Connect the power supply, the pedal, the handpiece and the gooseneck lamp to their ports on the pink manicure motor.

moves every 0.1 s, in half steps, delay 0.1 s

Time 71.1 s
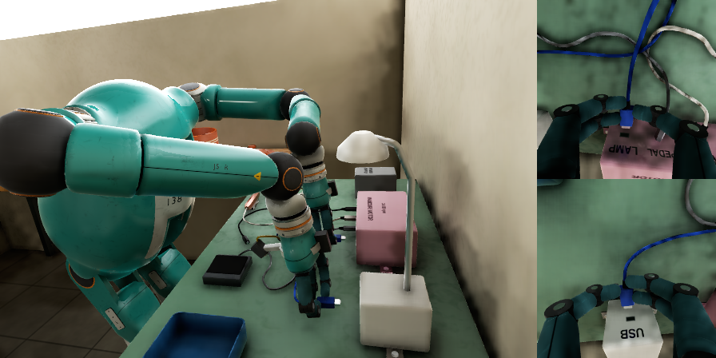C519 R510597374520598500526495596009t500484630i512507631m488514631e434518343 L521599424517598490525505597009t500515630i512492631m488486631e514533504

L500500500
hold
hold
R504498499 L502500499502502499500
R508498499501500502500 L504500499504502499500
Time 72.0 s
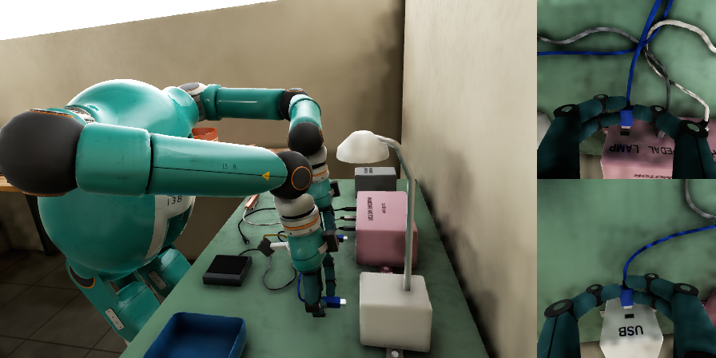C519 R512597374518598501527495596009t500484630i512507631m488514631e436519344 L523599423518598494526501597009t500515630i512492631m488486631e514532501

R510498499 L506500498504502499500
R510500499 L508500499
R510500499 L506500498
R509500497 L506500498
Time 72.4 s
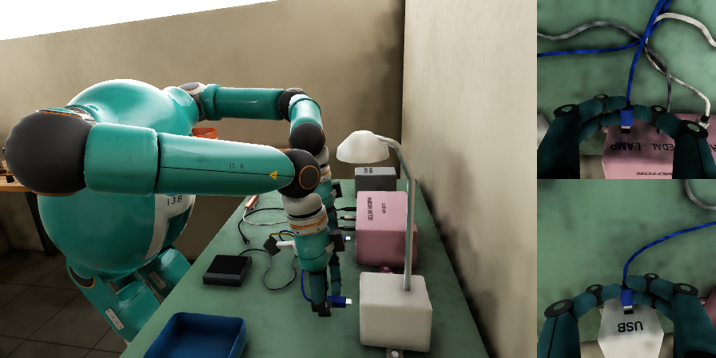C519 R514597373517599501527494596009t500484630i512507631m488514631e438519345 L524599423519598496527498596009t500515630i512492631m488486631e513532500

R508500497498502501500 L506500498
R508500497 L506500498
R509500497500500500500 L508500497
R509500497 L509500497
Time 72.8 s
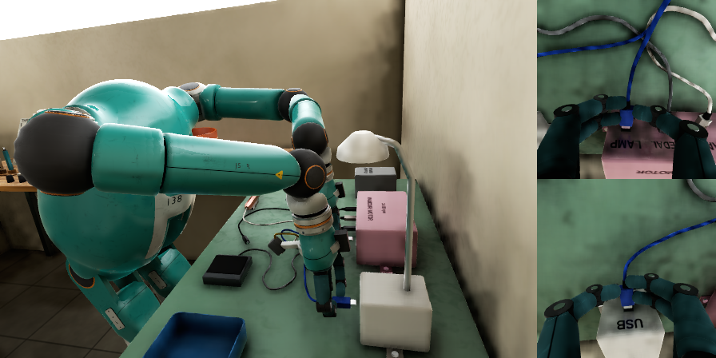C519 R516597373516599500527495596009t500484630i512507631m488514631e439519346 L525599423519598496527498596009t500515630i512492631m488486631e513532499

R509500497 L511500496
R512500498 L512500498
R514500497t500517490i500487492m500486493 L512498498
R515500495t500518488i500485491m500485492 L516498497t500482488i500514491m500514492
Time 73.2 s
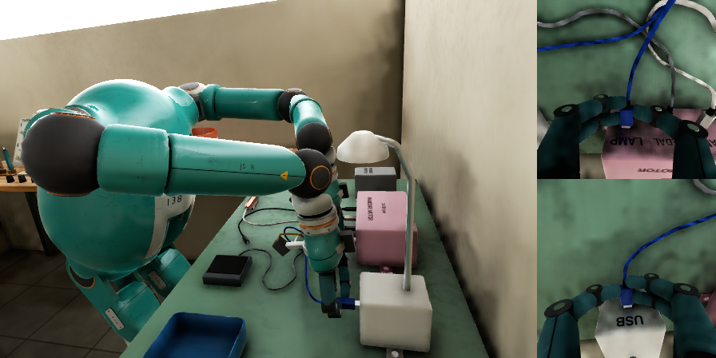C519 R518597373516599501527495596009t500484630i512507631m488514631e441520347 L527599422518598496527498596009t500515630i512492631m488486631e513533498

R519500493t500520486i500483489m500483490 L518500496t500481487i500516490m500516491
R523500492t500521486m500482490 L521500495t500479485i500517489m500517490
R525500491 L523500494
R526500491 L527500493
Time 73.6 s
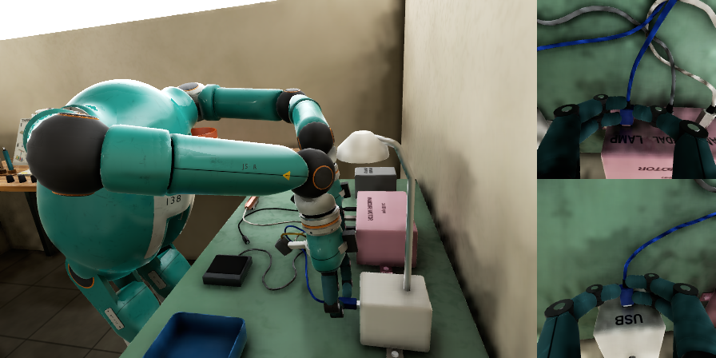C519 R518597373516599501527495596009t500485630i512507631m488514631e442521347 L528599422518598496527498596009t500516630i512493630m488487631e512533498

R530500490 L531500491
R532500489 L533502493
R528500488
hold
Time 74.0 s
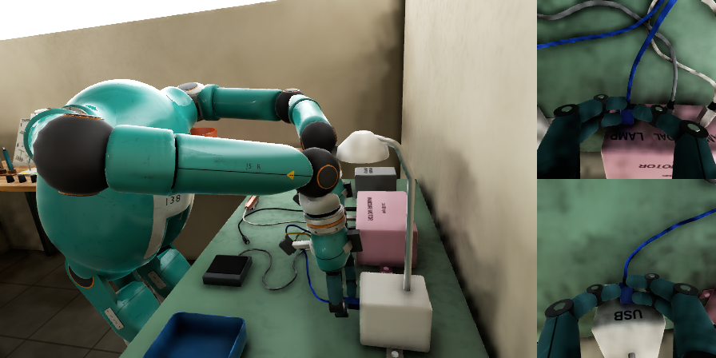C519 R520597372516599501527495596009t500485630i512507632m488514631e443521348 L529599421518598496527499596009t500516630i512493630m488487631e512533497

hold
R511502494 L514502497
R499502498 L504502499
R497502499 L502502499
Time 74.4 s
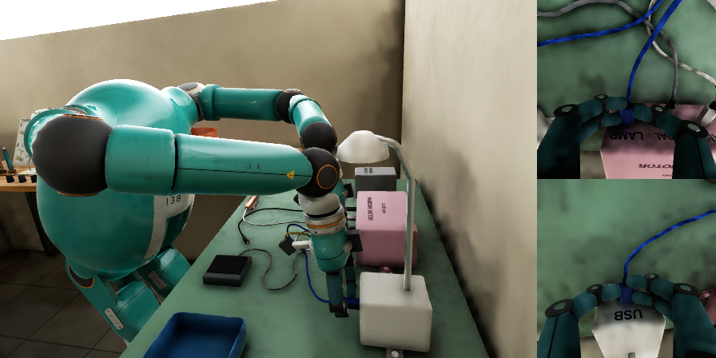C519 R520596372517599501527495596009t500485630i512507632m488514631e442521347 L529599421519598496527499596009t500516630i512493630m488487631e513533498

hold
hold
R501502497
Rt500512491i500492493m500490494 Lt500485489i500510494m500511493
R497500499t500496498i500510499m500506499 L506500498t500496496i500497499m500501498
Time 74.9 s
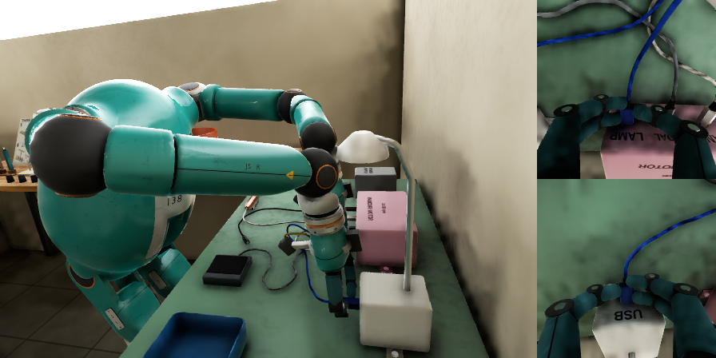C519 R520596372517599501527495596009t500485630i512508632m488514631e442521347 L529599421519598496527499596009t500516630i512493630m488487631e513533498

R492494501t500483501i500523501m500518501 Lt500504499i500488501m500494500
R484486503t500480502i500525501m500520501 L502494499t500506500i500487501m500493500
R479478505t500484502e482478491 L494486502i500487501m500493500
R477470506500500494500t500493501i500508500m500506501 L485476505500502500500i500493500m500497500e505480509
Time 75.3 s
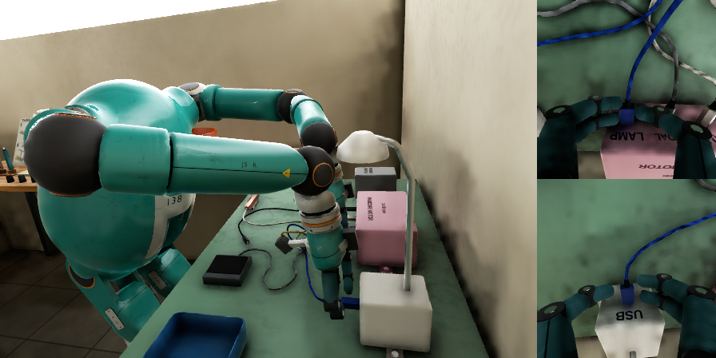C519 R518595372517599501527495596037t500472631i512525632m488527632e440520346 L529599421519598496527499596019t500519629i512485630m488483630e513533498

R477458508502498487500t500499500m500501500 L475466509498508501500t500501500i500499500e507474521
R482440504503496473500 L460450514494516500500
R490426501503496461500 L445440523491524499500t500499500
R496416499503494448500 L427444534490534497500
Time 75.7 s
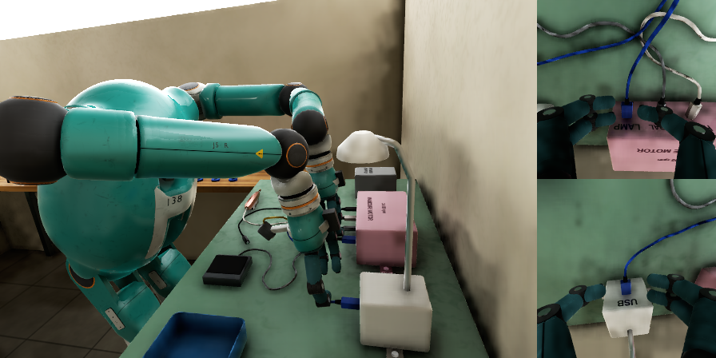C519 R514584373531595502524490596050t500466631i512533632m488533632e427512341 L522589424518598491535502594026t500522630i512479630m488480630e515526505

R499410498503494442500 L415454542490542497500
R501416497502494444500 L405472550492546496500
R501428497503494453500 L399488556496546495500e507486551
R502450499501496466500 L398502559505546496500
